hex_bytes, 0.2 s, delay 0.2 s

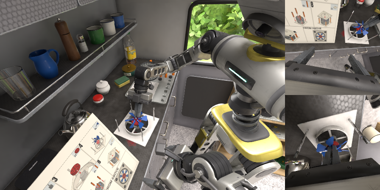R -68 557 488, -20 90 -39, 90 0 -44, 3. L 11 489 206, -52 77 38, 59 0 81, 110. Base. Camera 1491, -5 66 75, 100 8 0

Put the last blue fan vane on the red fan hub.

8007FF8007F080380BD5F800800800800800800000800800800
